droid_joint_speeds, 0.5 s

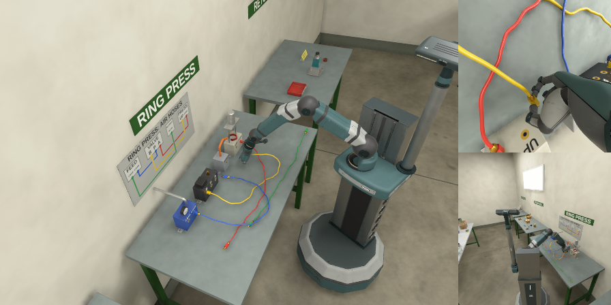R joints 60 52 88 14 -107, 347 -581 48, -25 -73 -64, 69 33 -64, 2, tips 16 34 106, 25 58 107, 6 45 61. Torso joints 661. Base. Camera 1258 542 1473, -42 -58 -70, -77 64 -7

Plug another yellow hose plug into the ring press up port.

[0.13, 0.06, -0.15, 0.09, -0.13, 1.00, 0.000, 0.000, 0.000, 0.000, 0.000, 0.000, 0.000, -0.001, 0.003, 0.000, 0.000, 0.000, 0.000]
